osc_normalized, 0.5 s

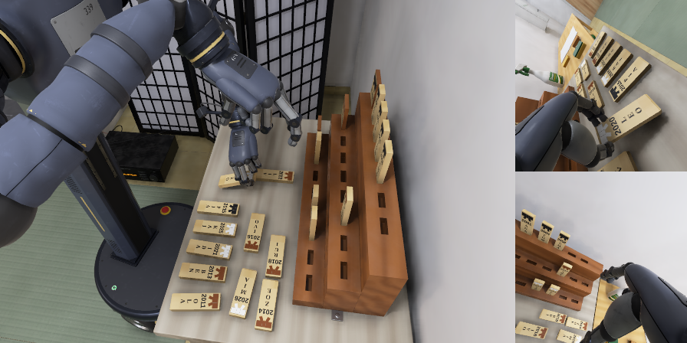R 540 -102 1205, 0 0 -100, 100 0 0, 96, tips 15 -12 123, 24 105 124, 6 106 125, -10 40 67, -21 39 59. L 432 66 858, 30 5 -95, -21 98 -1, 30, tips 15 -24 124, 23 -69 125, 6 -69 125, -10 -41 58, -21 -40 53. Base. Camera 708 -489 1585, -27 60 -76, 93 36 -5

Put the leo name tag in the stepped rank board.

[0.000, 0.000, 0.000, 0.000, 0.000, 0.000, -1.00, 0.000, 0.000, 0.000, 0.000, 0.000, 0.000, 0.000, 0.000, 0.000, 0.000, 0.000, 0.000, 0.000, 0.000, 0.000, 0.279, 0.151, 0.228, 0.125, -0.571, 0.009, 0.68, 0.000, 0.000, 0.000, 0.000, 0.000, 0.000, 0.000, 0.000, 0.000, 0.001, -0.005, -0.006, -0.003, -0.006, -0.005, 0.000, 0.000, 0.000]
